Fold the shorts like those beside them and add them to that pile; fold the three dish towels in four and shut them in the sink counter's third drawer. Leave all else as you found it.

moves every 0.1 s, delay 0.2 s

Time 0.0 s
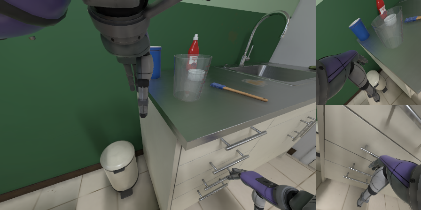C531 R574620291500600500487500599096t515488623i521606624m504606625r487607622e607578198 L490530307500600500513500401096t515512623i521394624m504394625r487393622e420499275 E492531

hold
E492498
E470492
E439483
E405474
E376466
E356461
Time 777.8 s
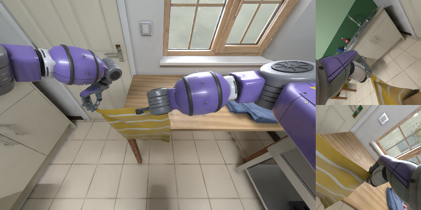C546 R510599343528594517498482598000t513547623i523550626m502547626r487547622e570539302 L421599344491596474600510501000t514452621i520442625m504450623r488449621e417525297 E500546

hold
R500500500
hold
hold
hold
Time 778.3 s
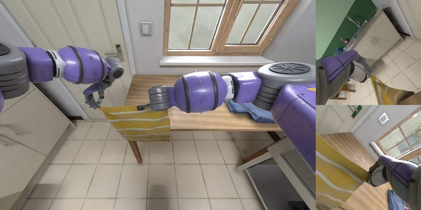C546 R510600347527595518499482598000t513547623i523550626m502547626r487547622e570539302 L421600347491596474600510501000t514452621i520442625m504450623r488449621e419526299 E500546

hold
hold
hold
hold
hold
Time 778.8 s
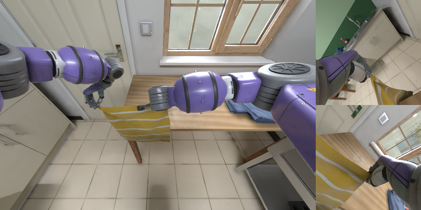C546 R510600346527595518499482598000t513547623i523550626m502547626r487547622e570539302 L421600347491596474600510501000t514452621i520442625m504450623r488449621e418526298 E500546

hold
hold
hold
hold
hold
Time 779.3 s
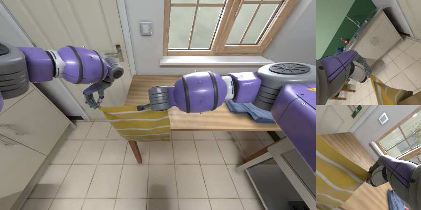C546 R510600346527595518499482598000t513547623i523550626m502547626r487547622e570539302 L421600347491596474600510501000t514452621i520442625m504450623r488449621e418526298 E500546

hold
hold
hold
hold
hold
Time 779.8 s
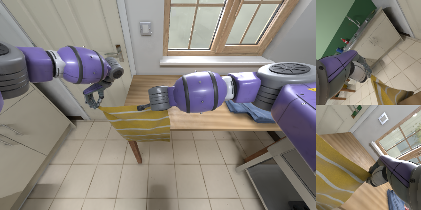C546 R510600346527595518499482598000t513547623i523550626m502547626r487547622e570539302 L421600347491596474600510501000t514452621i520442625m504450623r488449621e418526298 E500546

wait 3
R508501501 L508501501
R516502502 L516502502
R520502502 L520502502
R519502502 L520501503
R519502502 L519502502
R519503503 L518503502
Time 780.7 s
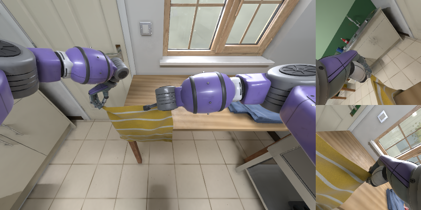C546 R517600347527595518499481598000t513547623i523550626m502547626r487547622e576539299 L428601348491596474600510501000t514452621i520442625m504450623r488449621e423528301 E500546

R519502503 L519502502
R519502503 L520502503
R519502502e514496493 L519502502
R520502501 L519502501
R520501501 L520502501500501500500
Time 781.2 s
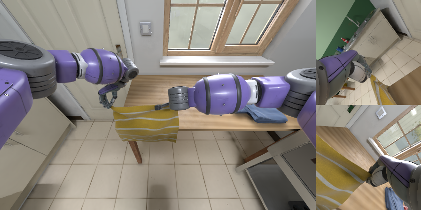C546 R527602349527595518499482598000t513547623i523550626m502547626r487547622e585539295 L438602349491596474600510501000t514452621i520442625m504450623r488449621e431530303 E500546

R520502502 L519502502
R519502502 L519502502
R519502501 L519502501500501500500e517501503
R520502501 L520502501
R521502502 L520501502
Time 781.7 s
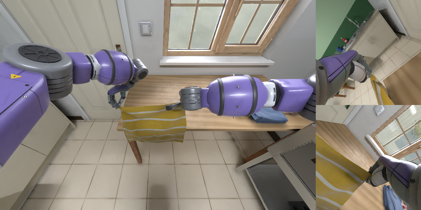C546 R539603349527595518499482598000t513547623i523550626m502547626r487547622e593539290 L450603350490596475599510499000t514452621i520442625m504450623r488449621e439532305 E500546

R520502502 L520503501
R519502502e511497491 L519502501500501500500
R519502501 L519502501
R518501501 L518502501500501500500
R511501501 L512501501
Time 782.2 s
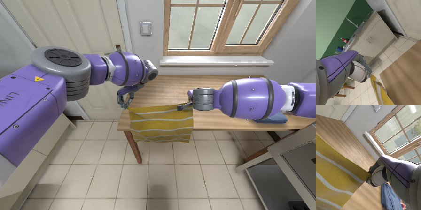C546 R548604350527595518499482598000t513547623i523550626m502547626r487547622e600538285 L459604350490596475599510498000t514452621i520442625m504450623r488449621e448534306 E500546

R504500500
hold
hold
hold
hold
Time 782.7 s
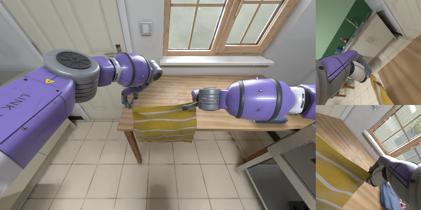C546 R551604350527595518499482598000t513547623i523550626m502547626r487547622e602538283 L462604351490596475599510498000t514452621i520442625m504450623r488449621e451535306 E500546

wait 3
B504500500
B513500500
B526500500
B540501500
B551501500
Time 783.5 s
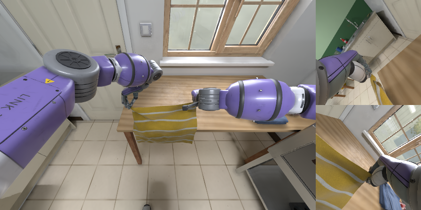C545 R551603351527594519499481598000t513547623i523550626m502547626r487547622e602538282 L462604351490596475599510498000t514452621i520442625m504450623r488449621e451535305 E500546

R500502503 B558501501
B562501501
B562501500
B559501500
B552501500
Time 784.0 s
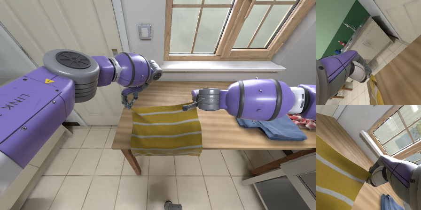C546 R551604350527595518499482598000t513547623i523550626m502547626r487547622e602538283 L462604351490596475599510498000t514452621i520442625m504450623r488449621e451535306 E500546

B543501501
B530500500
B516500500
hold
hold
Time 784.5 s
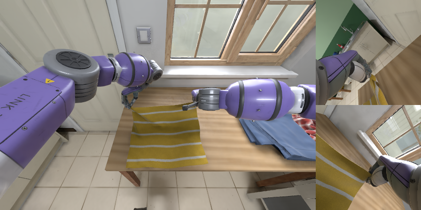C546 R551604350527595518499482598000t513547623i523550626m502547626r487547622e602538282 L462605350490596474599510498000t514452621i520442625m504450623r488449621e451535305 E500546

hold
hold
hold
hold
hold
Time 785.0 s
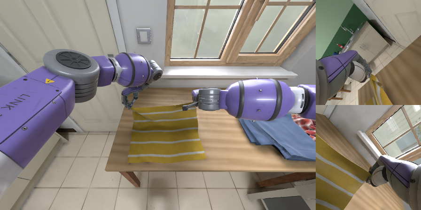C546 R551604350527595518499482598000t513547623i523550626m502547626r487547622e602538283 L462604351490596475599510498000t514452621i520442625m504450623r488449621e451535305 E500546

hold
hold
hold
hold
hold
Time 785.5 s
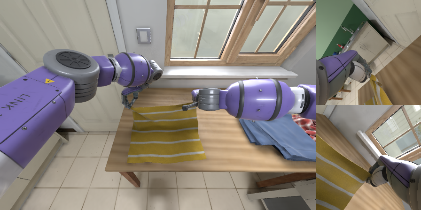C546 R551604350527595518499482598000t513547623i523550626m502547626r487547622e602538283 L462604351490596475599510498000t514452621i520442625m504450623r488449621e451535306 E500546

E500502
E500516
E500536
E500549
E500542
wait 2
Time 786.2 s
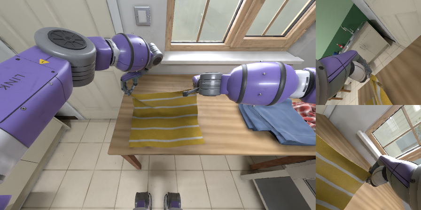C555 R551601352527595518498482598000t513547623i523550626m502547626r487547622e602535285 L462601352490596475599510498000t514452621i520442625m504450623r488449621e451532307 E500555

hold
hold
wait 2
R501501495 L501501493501502499500
R502501490499500501500 L501502486502503499500
R502501488 L501502482503504499500
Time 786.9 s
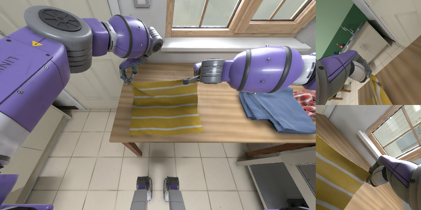C557 R551600353527595518498482598000t513547623i523550626m502547626r487547622e602534285 L462601353490596475599510498000t514452621i520442625m504450623r488449621e449531308 E500557

R501501488499500501500 L502502482503504499500
R502502488499500501500 L502502483502504498500
R502502489499500502500 L502502483502503498500
R502502489 L501502483502503499500
R502503488499499501500 L501503482502504499500
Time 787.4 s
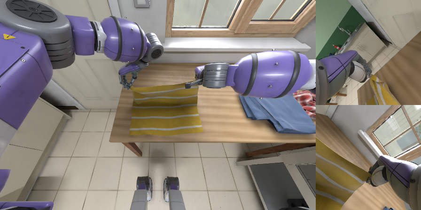C557 R552601346525595517499483599000t513547623i523550626m502547626r487547622e605535282 L463602343491598481599507490000t514452621i520442625m504450623r488449621e439528307 E500557

R502507486499499501500 L501507481502504498500e489496498
R502510485499499501500 L502511481502504498500
R502512484499499501500 L502512481502505498500
R502513483499499501500e505503493 L502513481502505499500
R502513483499499501500 L501513481502505499500
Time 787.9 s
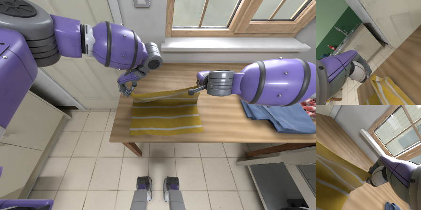C557 R553604339523596516498484599000t513547623i523550626m502547626r487547622e608537277 L464606334492599486599505484000t514452621i520442625m504450623r488449621e434527306 E500557

R502512484498498501500 L501513481501505498500
R502513484498498501500 L501513480501505498500
R502513483499499501500 L501513480501505498500
R502513483499499502500 L501513482501505498500
R502514485498499502500 L502513483501504498500
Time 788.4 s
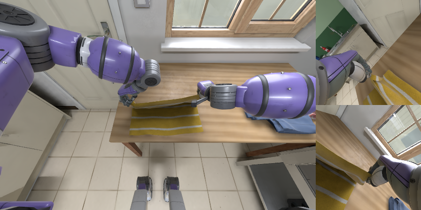C557 R553611330521597514495487599000t513547623i523550626m502547626r487547622e611540273 L465613324494599490597503475000t514452621i520442625m504450623r488449621e430530305 E500557

R502514485498498502500 L502514482501504498500
R502514485 L501513483501505498500e499505500
R502514484499499502500e504503493 L501513483501505498500
R502514484499499502500 L501513483501505498500
R502513485499498502500 L501513483501505497500
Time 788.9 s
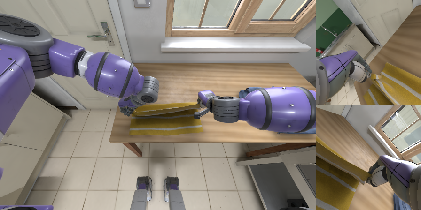C557 R554619321517598512493489599000t512547623i523550626m502547626r487547622e613542269 L466620314497600493594500465000t514452621i520442625m504450623r488449621e429533305 E500557

R502514485498498502500 L501514483501504497500e495515497
R502511488 L501511486501504498500e494517496
R501509490498499501500 L501509488501504499500e494516496
R501508492498499502500 L500508490501504499500e495513496
R501509492 L500508490501503499500e495513496
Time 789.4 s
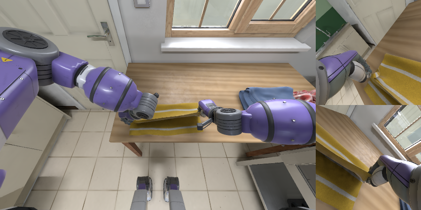C557 R555625314514598511491491599000t512547623i523550626m502547626r487547622e615544265 L467626307501600495591497459000t514452621i520442625m504450623r488449621e427540303 E500557

R501508492499500502500 L500507490501503499500e495513496
R501508492499499502500 L500508490502504498500e495513496
R501508492499499502500 L501507491502504498500e496512496
R501508492499499501500 L501507491501503499500e496513495
R501504495499499501500 L500504494
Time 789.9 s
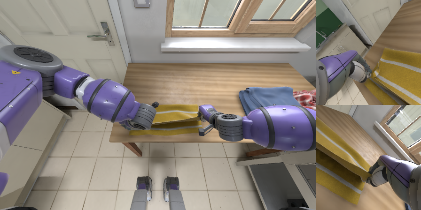C557 R555630310511599508490493599000t512547623i523550625m502547626r487547622e616545263 L467630301503600497588496452000t514451621i520442625m504450623r488449621e424547301 E500557

hold
hold
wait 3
L500501500
L500501500501501500500
hold
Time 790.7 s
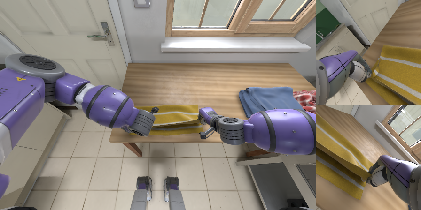C557 R556631308509599507489494599000t512547623i523550625m502547626r487547622e616546262 L467632299503600498587496451000t514451621i520442625m504450623r488449621e424549300 E500557

L500500500500500500500
hold
R500501500
R500503498499501501500 L499502498500502500500
R501504496498501502500 L499504496501504501500e498508497
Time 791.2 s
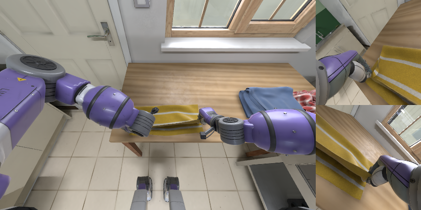C557 R556631308509599507489494599000t512547623i523550625m502547626r487547622e616546262 L467632299503600498587496450000t514452621i520442625m504450623r488449621e424550300 E500557

R502505495498501503500 L499505494501505501500e498511496
R502505494498500503500 L500505494501505501500e499511496
R502505494498500503500 L499505495501505502500
R501504495499501503500t506524488i496481491 L499504496501504502500i500518493
R501503496499501502500t505516492i497487494m502495496r500503500 L499503498t503488494i500514495m500501500r500499500
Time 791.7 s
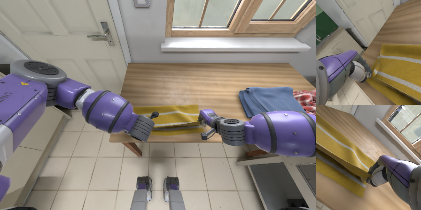C557 R556633306505600504490496599000t512547623i523549625m502547626r487547622e617546260 L467634297502600499583498444000t514452621i520442625m504450623r488449621e423554299 E500557

R501501497t504505498i498495497m502499498r500504500 L498501500500501500500t501502500i499506498m500496501r500495500
R501500497t503491502i499509501m501508500r500510501 L497500502t500514503i498498500m500491502r500492500
R500500497t502494502i497503500m501504500r500504500 L497500502i499500500m500493502r500494500e494503496
R500500497t503486503i497507500m500507501r500507500 L498500502t501517503i500495500m500491502r500492500e494504496
R500500497i497502499m501503500r500502500 L498500501t500507501i500497500m500496501r500496500
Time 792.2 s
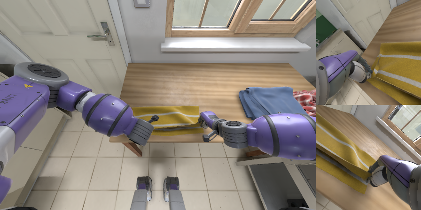C557 R556635304503600503491497600000t513546623i523555626m503552625r487553622e618546258 L466635297500600500581500442000t515459623i521443625m504445624r488444621e422554298 E500557

R500500497t501489500i498508499m501508500r500507500 L498500502t500506500i500494500m500494500r500494500
R500500497t500499500i500501500m500502500r500502500 L498500502t500501500i500498500m500498500r500498500
R500500497t499496500i501505501m500506500r500506500 L497500502t500505500i500494500m500494500r500494500
R500500497t499494500i501507501m500508500r500508500 L497500501
R500500495500500501500 L496500499
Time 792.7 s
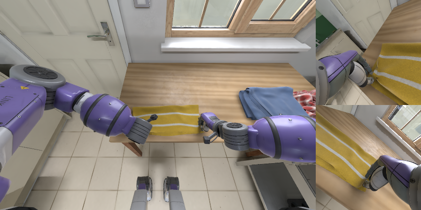C557 R556635302503600503491497600012t515533625i520560625m504560626r487560622e618546258 L464635298500600500581500442019t515471624i521436625m504436625r488436621e421554297 E500557

R501500494499501501500 L493500497500501500500e491503494
R501500494499501501500 L492500496e487505492
R501500494499501501500 L491500496500501500500e488505492
R501500493499501501500 L492500497500501500500
R501500493498501501500 L492500497500501500500
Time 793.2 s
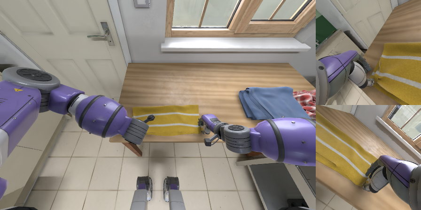C557 R557635300502600502492498600026t515526625i521567626m504567626r487567622e619546256 L461635297500600500581499441026t515474624i521433625m504433625r488432621e416556295 E500557

R500500494498501501500 L492500497500502500500
R500499494498501501500t500499500i500501500m500501500r500502500 L492499497t500501500i500499500m500499500r500499500e489501493
R502494496498502501500 L493494497500503500500
R503489497496502500500m500501500 L493489499500504500500t500502500i500498500m500498500r500498500
R503486498495502500500t500498500i500502500m500502500r500502500 L494486500500505500500t500502500i500498500
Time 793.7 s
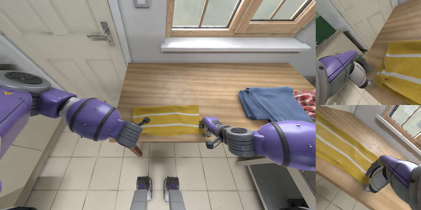C557 R557634296500600499494501600027t515526625i521568626m504568626r487568622e620544253 L457634295500600499579499439027t515474624i521432625m504432625r488432621e411555292 E500557

R503485500496503500500t500499500r500501500 L494486501500505500500t500503500i500498500m500498500r500498500
R504485508499504500500t501498500i500502500m500502500r500502500 L493485507501507501500t500502500
R505484515501505499500r500501500 L492484513502509501500t500502500i500498500m500498500r500498500
R506484519503506499500t500498500i500502500m500502500r500502500 L491485516502510501500
R505484520503506500500m500501500r500501500 L491485516502511501500t500502500i500498500m500498500r500498500
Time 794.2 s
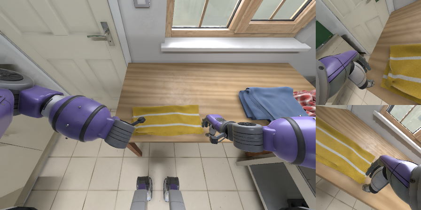C557 R559627297499600494500506600031t515524625i521570626m504570626r487571622e621541251 L453627297500600501571501430032t515477624i521430625m504430625r487429621e404548290 E500557

R505484520503506500500t500498500i500502500m500502500r500502500 L491485516502511502500e481487487
R505484519503506499500r500501500 L491485516502511502500t500502500i500498500m500498500r500498500e479491483
R505484520503506499500t500498500i500502500m500502500r500502500 L490485516502511501500i500499500r500499500e480489483
R505484520503506500500r500501500e499494506 L490485516502511501500t500502500i500499500r500499500
R506484519504506500500t500498500m500502500r500502500 L491485516502511501500i500499500m500499500r500499500e484488483
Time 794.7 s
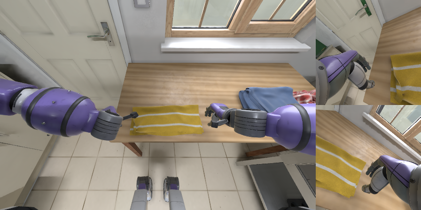C557 R562618308500600499511501599036t515522625i521572626m504572626r487573622e621539253 L448619306498600504556505417037t515479624i521427625m504427625r487426621e395540283 E500557

R506483519504506499500 L491484516502511501500i500498500m500498500r500498500e483492479
R505484519503505499500t500498500i500501500 L491485516502511501500e483493479
R504484519503505499500 L491485516503510501500
R503491512 L494491510502506501500
R501497504501502500500
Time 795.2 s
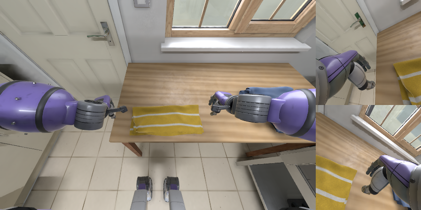C557 R565608319501600506522494597041t515519625i521574626m504575626r487575622e620536256 L443610315497600509536509407041t515481624i521425625m504425625r487424621e386534274 E500557

hold
R500500500 L500500500500500500500
hold
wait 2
B499502498
B498504494
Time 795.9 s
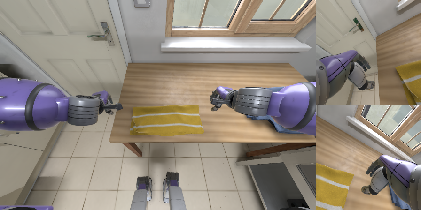C557 R565607320501600506524493597041t515519625i521575626m504575626r487575622e620536256 L443609316496599509535510407041t515481624i521425625m504424625r487424621e385534272 E500557

B498507490
B497511486
B496515481
B495518477
B494520474
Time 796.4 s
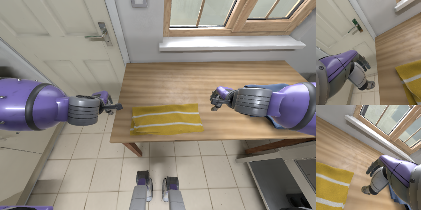C557 R565608320501600506524494597041t515519625i521575626m504575626r487575622e620536256 L443609316496599509535510407041t515481624i521425625m504424625r487424621e385534272 E500557

B493522470
B493525466
B493528462
B492530460
B491532458
